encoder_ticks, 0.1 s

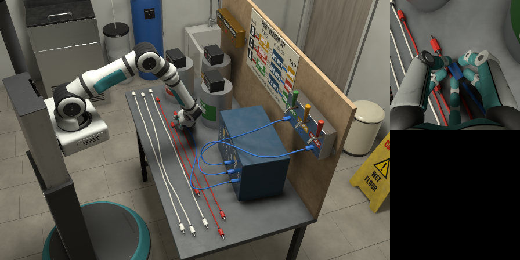R joints 11 62 93 68 46 34, 630 58 31, 17 64 -75, -17 -73 -67, 31, tips 0 -23 146, 23 -8 145, 15 19 146, -14 19 146, -22 -7 146. Torso joints 753. Base. Camera -191 -1344 1452, 39 62 -68, 85 -53 0
2175,2754,3108,2819,2571,2438,31,0,-23,146,23,-8,145,15,19,146,-14,19,146,-22,-7,146,753,0,0,2048

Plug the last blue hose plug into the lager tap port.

2211,2793,3082,2870,2665,2368,31,0,-23,146,23,-7,146,14,19,147,-14,19,147,-23,-7,146,753,0,0,2048
